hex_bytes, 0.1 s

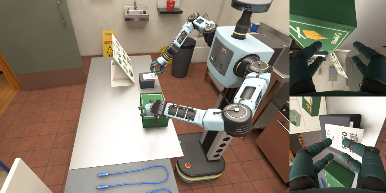R 86 716 1104, -61 78 -13, 78 62 11, 19, tips 19 -19 129, 19 16 129, -19 17 129, -19 -17 129. L 35 701 679, -24 71 66, -94 1 -35, 62, tips 19 39 131, 19 -40 131, -19 -41 131, -19 42 131. Base. Camera 834, 2 66 75, 100 -2 0

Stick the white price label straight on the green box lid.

7FC8317E88148067F9B8B8008008008008008008008008008008008007F87F97FB8008008008528007EB8008008128008008108008007EE800800800800
